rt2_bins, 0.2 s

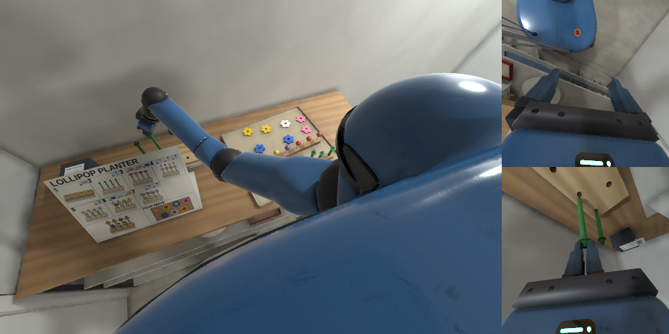R 749 2 207, 41 35 -84, -64 76 0, 10. L 138 215 74, 0 0 -100, 0 100 0, 94. Base. Camera 85 -38 824, 41 -29 -87, -58 -82 0

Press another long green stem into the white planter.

0 126 129 121 128 128 128 255 128 128 128 128 128 128 0 128 128 128
